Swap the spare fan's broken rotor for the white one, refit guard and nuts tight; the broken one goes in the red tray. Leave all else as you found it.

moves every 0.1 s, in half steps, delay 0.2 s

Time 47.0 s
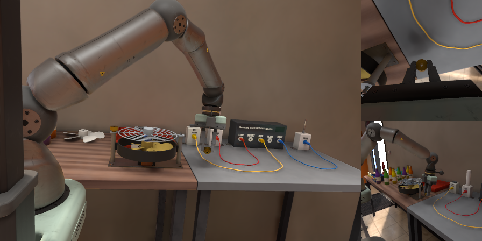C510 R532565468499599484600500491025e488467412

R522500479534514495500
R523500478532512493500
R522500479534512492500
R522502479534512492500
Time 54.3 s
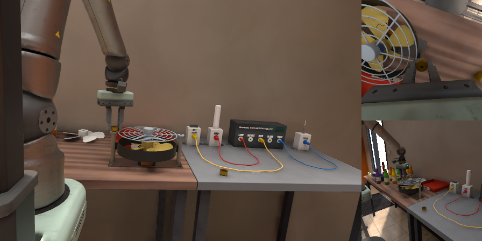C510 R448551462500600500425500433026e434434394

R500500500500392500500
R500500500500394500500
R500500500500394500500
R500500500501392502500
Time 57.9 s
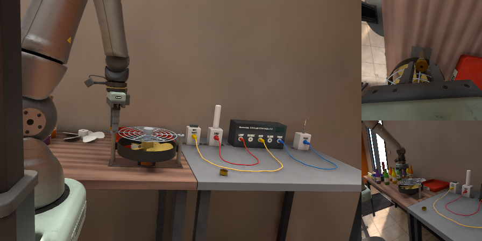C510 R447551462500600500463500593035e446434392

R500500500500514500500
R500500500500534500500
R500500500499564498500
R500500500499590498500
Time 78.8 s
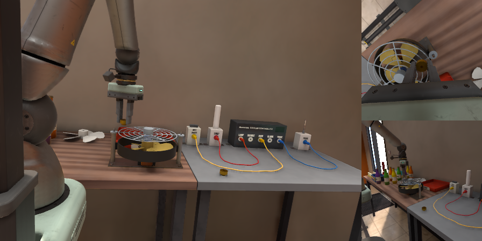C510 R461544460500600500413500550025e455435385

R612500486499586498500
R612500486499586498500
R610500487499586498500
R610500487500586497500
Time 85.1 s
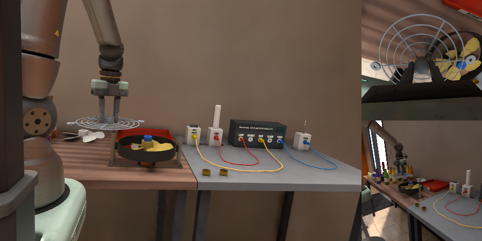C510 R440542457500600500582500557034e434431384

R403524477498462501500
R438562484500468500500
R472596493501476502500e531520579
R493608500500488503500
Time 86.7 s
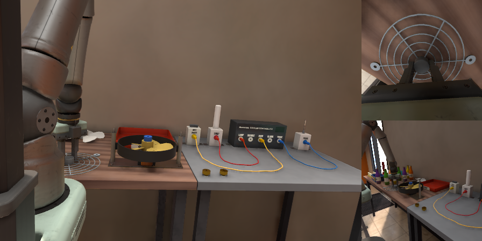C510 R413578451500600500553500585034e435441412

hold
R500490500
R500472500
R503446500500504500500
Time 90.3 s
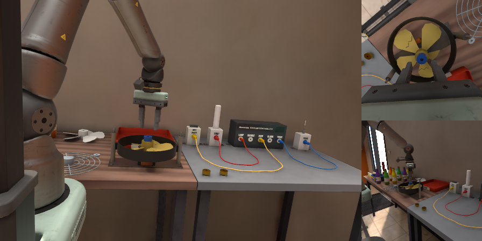C510 R477549466500600499404500529044e442437401

R500524500
R500534500
R500534500
R500526500
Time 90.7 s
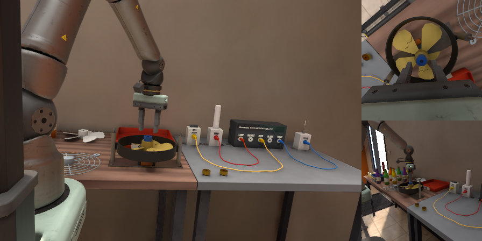C510 R477553466500600499404500529044e443438404

R500518500
R500512500
R500508500
R500506500
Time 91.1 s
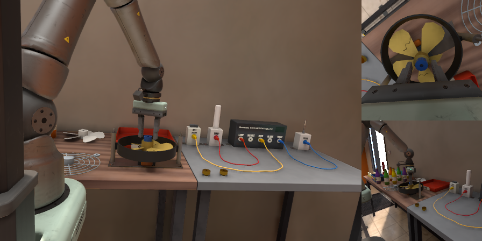C510 R477558466500600499404500529044e444439406

hold
hold
R500498500500500500460
R500498500500500500460
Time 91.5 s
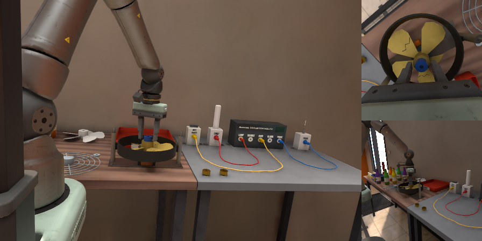C510 R477558466500600499404500529044e445440407

R500500500501500502473
hold
R500500500500492500500
R498500501500454500500
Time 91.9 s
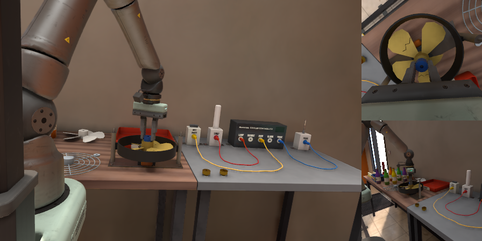C510 R477558466500600500404500529027e445440407

R498500501500414500500
R500500500500396500500
R500500500501390502500
R500500500501392502500
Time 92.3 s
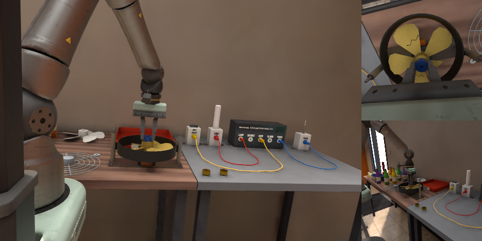C510 R477558466500600499403500474027e447440406

R500500500500392500500e525502486
R500500500500392500500
R500500500501394502500
R500500500500392500500
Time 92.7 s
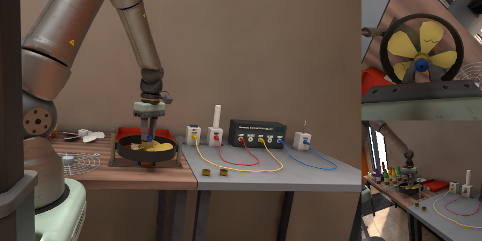C510 R477558466500600500455500411027e452440403

R500500500500392500500
R500500500500392500500e526504488
R500500500500392500500
R500500500498394501500
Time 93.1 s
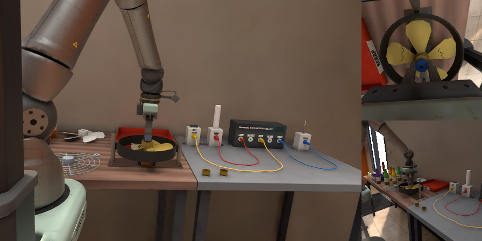C510 R477558466500600500536500407027e456440401

R500500500500394500500
R500500500500392500500
R498500501500392500500e533508488
R498500501500392500500
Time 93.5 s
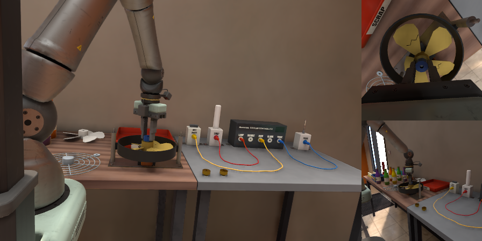C510 R477558466500600500593500463027e461441398

R498500501500394500500
R498500501500394500500
R498500501500392500500
R498500501500392500500e539516486
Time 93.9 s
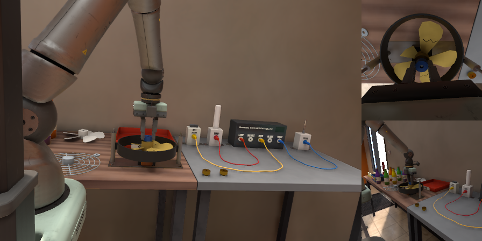C510 R477558466500600500590500544027e468443396

R498500501500392500500
R498500501500392500500
R498500501500392500500
R498500501500394500500e545526484
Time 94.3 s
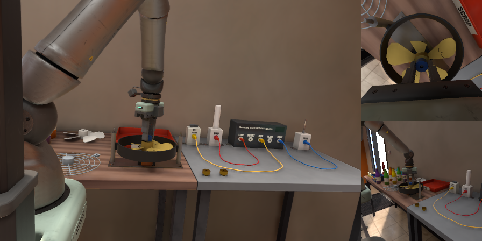C510 R477558466500600500538500593027e475446393

R498500501500394500500
R498500501500392500500
R498500501500396500500
R498500501500408500500
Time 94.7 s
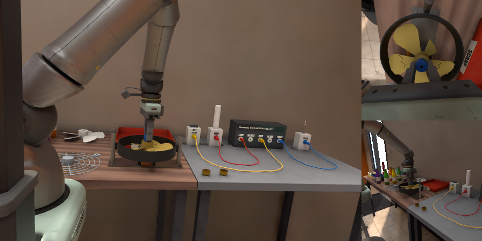C510 R477558466500600500448500585027e486453389

R498500501500428500500e536528491
R500500500498460501500
hold
R500500500500498500500
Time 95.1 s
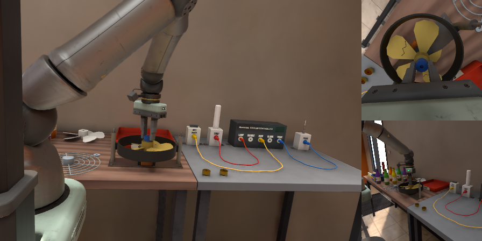C510 R477558466500600500411500546027e493458387

hold
R500500500500504500511
R500500500500516500500
R499500498500534500500
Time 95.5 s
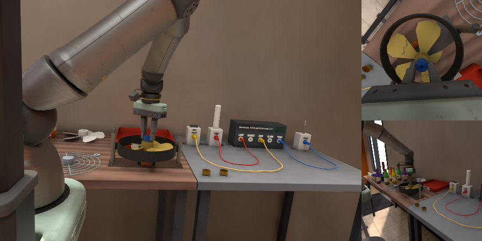C510 R477558466500600500411500546037e493458387

R497500500500566500500
R498500501500592500500
R500500500500602500500
R502498499500604500500
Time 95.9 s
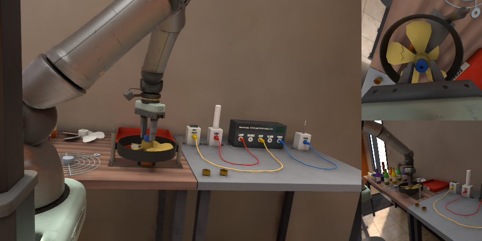C510 R476558466500600500443500582038e487453389

R500498500500606500500e461476512
R500500500500606500500
R502500499500604500500
R500500500500604500500
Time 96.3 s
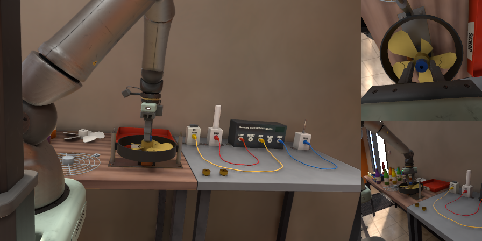C510 R476558466500600500510500599038e480449391

R500500500500604500500
R500500500500604500500e470488513
R498500501500604500500
R500500500498606501500
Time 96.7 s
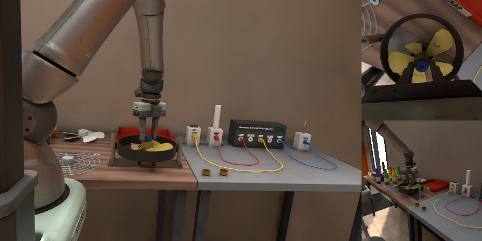C510 R477558466500600500585500553038e470444395

R500498500500604500500
R500500500500604500500
R500500500500604500500e478496511
R500500500500604500500
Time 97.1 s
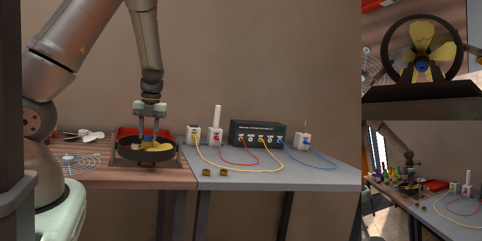C510 R476558466500600500597500474038e462441398

R500500500500606500500
R498500501500604500500
R500500500500604500500
R502500499500606500500
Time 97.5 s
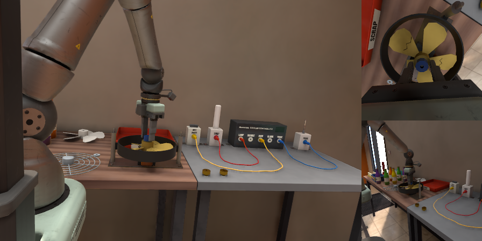C510 R476558466500600500548500412038e457440400

R500500500500606500500e486498508
R500500500500604500500
R502500499500604500500
R498500501500604500500
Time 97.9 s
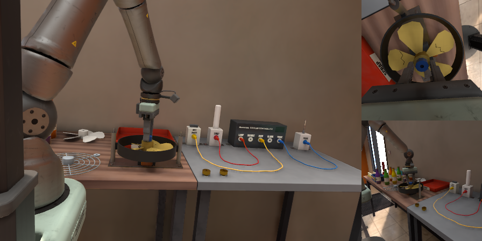C510 R477558466500600500469500405038e453440402

R500500500500604500500
R500500500500604500500
R500500500500606500500e485500506
R500500500500602500500
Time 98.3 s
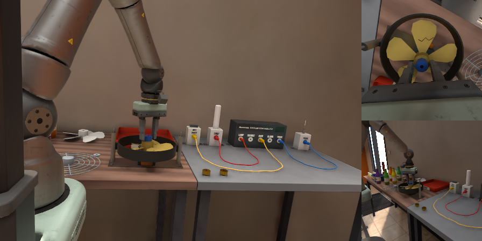C510 R477558466500600500410500457038e448439405

R500500500500590500500
R498500501500568500462
R500500500500522500500
R499500498500476500500
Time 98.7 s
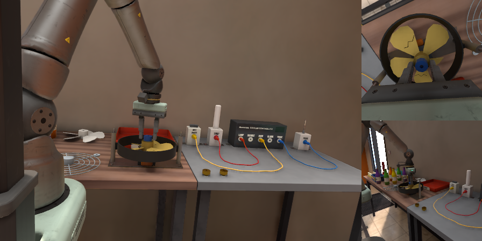C510 R477558466500600500403500523028e445439406

R499500498500434500500
R499500498500404500500
R499500498500394500500e523500488
R499500498500392500500
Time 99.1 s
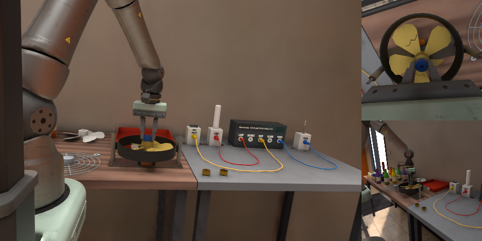C510 R477558466500600500402500480028e446439405

R500500500500392500500
R500500500500392500500
R500500500500392500500
R500500500500392500500e523502488
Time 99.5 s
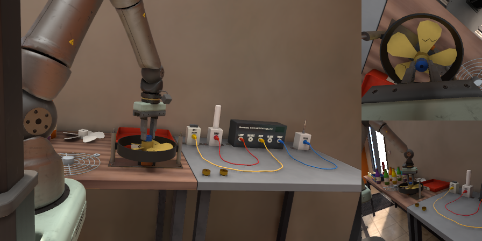C510 R476558466500600500449500414028e451440403

R500500500500392500500
R500500500500392500500
R501500502500392500500
R501500502500392500500e528504487
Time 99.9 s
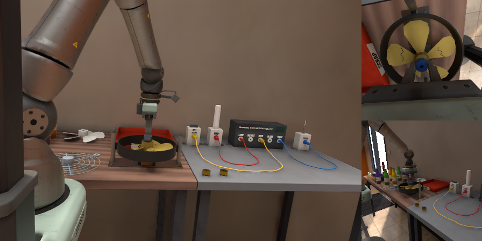C510 R476558466500600500530500405028e456440401

R501500502500394500500
R501500502500394500500
R500500503501392502500
R500500503501392502500
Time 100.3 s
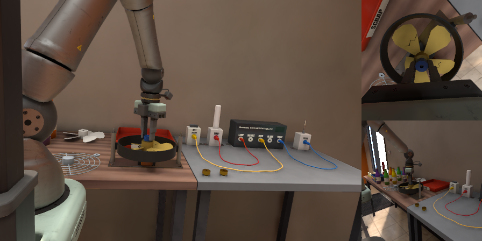C510 R477558466500600500590500457028e461441398

R500500503500392500500e535510486
R500500503500392500500
R500500503501392502500
R498500501501392502500
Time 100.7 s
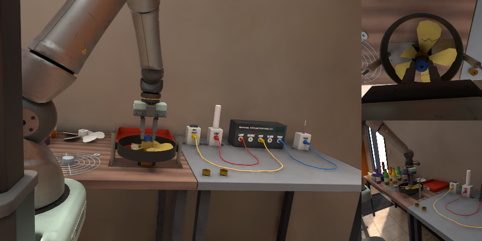C510 R477558466500600500592500538028e468443396

R498500501501392502500e539516486
R498500501500394500500
R498500501500394500500
R498500501498392501500e546526485
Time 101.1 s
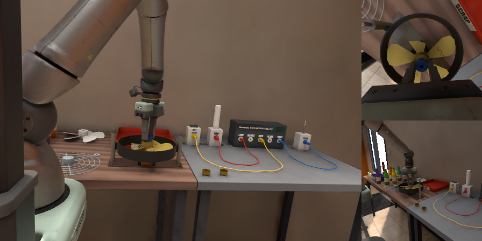C510 R477558466501600500534500594028e476446393

R498500501498392501500
R497500500498392501500
R497500500498392501500
R497500500498396501500e549538486
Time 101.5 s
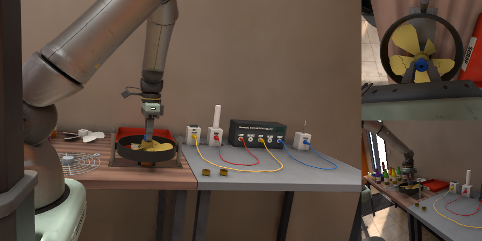C510 R477558466500600500462500593028e483450390

R497500500498410501500
R499500498498428501500
R499500498500458500500
hold
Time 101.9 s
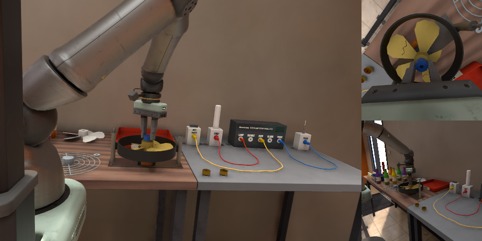C510 R477558466500600500407500538028e494459387

hold
R499500498498516501510
R499500498498538501509
R500500500500570500500
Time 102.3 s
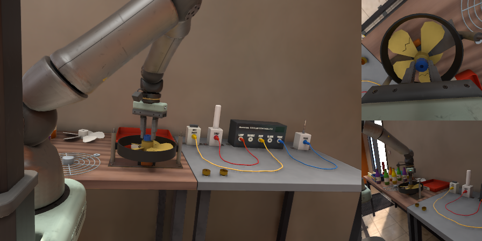C510 R477558466500600500407500536038e494459387

R500500500500596500500
R498500501500604500500e460468513
R500500500500606500500
R502500499500608500500
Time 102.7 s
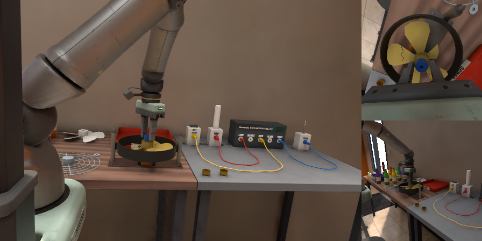C510 R476558466500600500448500586037e486453389

R500500500499608498500
R500500500499608498500e461480514
R500498500500606500500
R500500500500606500500
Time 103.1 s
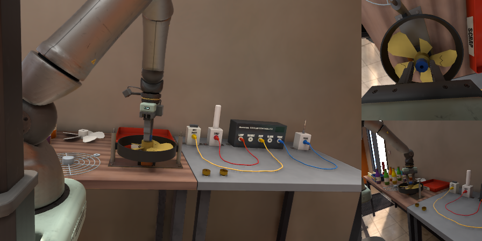C510 R476558466500600500529500596037e477447392

R498500501500608500500
R500500500500608500500
R502500499500606500500e471488512
R500500500500606500500
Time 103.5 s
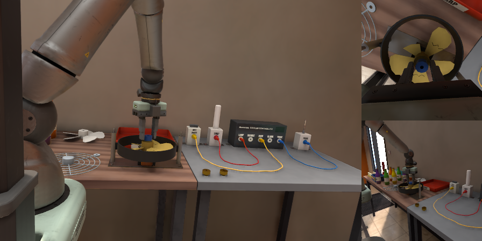C510 R477558466500600500590500543037e468443396

R500500500500606500500
R498500501500608500500
R500500500500608500500e477496510
R500500500500608500500
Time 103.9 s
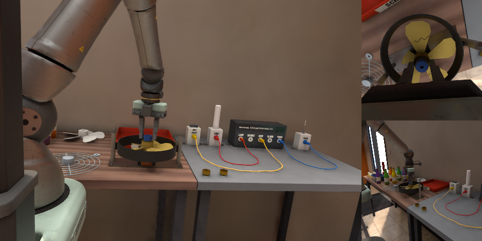C510 R477558466500600500592500462037e461441398

R500500500500606500500
R500498500500606500500
R500500500500608500500
R500500500500608500500e484498509
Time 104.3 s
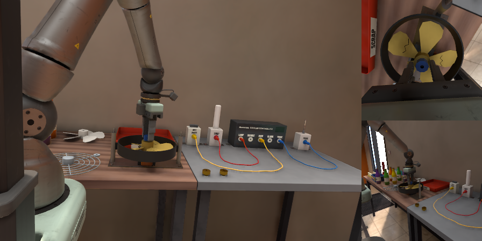C510 R477558466500600500534500406037e456440401

R500500500500608500500
R500500500500606500500
R498500501500606500500
R500500500500608500500
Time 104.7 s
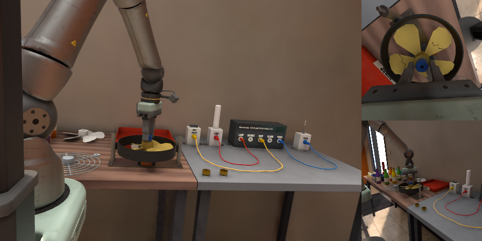C510 R477558466500600500463500407037e453440402

R502500499500608500500
R500500500500608500500e485500506
R500500500500604500500
R500500500500590500500
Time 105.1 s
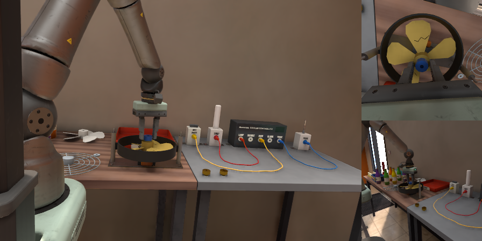C510 R477558466500600500403500475037e447439405

R499500498500570500463
R499500498500526500500
R499500498500478500500
R499500498500434500500
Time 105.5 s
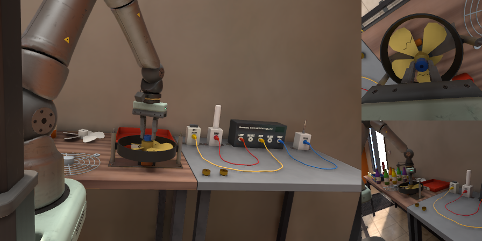C510 R477558466500600500403500524028e444439406

R499498498500402500500
R499498498500390500500e523500488
R499498498500390500500
R500498500500390500500
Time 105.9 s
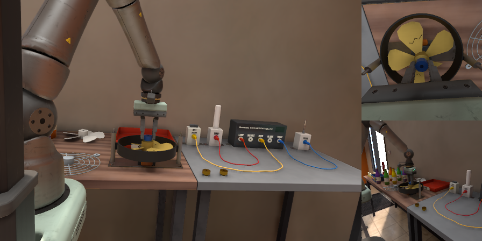C510 R477558466500600500404500470028e446439405

R500498500500392500500
R500498500500392500500
R500498500500392500500e525502486
R500498500500392500500
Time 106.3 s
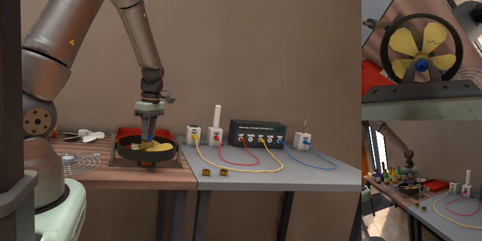C510 R476558466500600500468500405028e452440403

R500498500500392500500
R500498500500392500500
R501498502500394500500
R501496502500394500500e528504487
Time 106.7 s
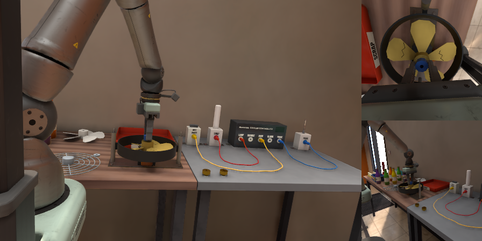C510 R476558466500600500549500413028e457440400

R501496502500392500500
R500496503500392500500
R500496503500392500500
R500496503501392502500e531508484
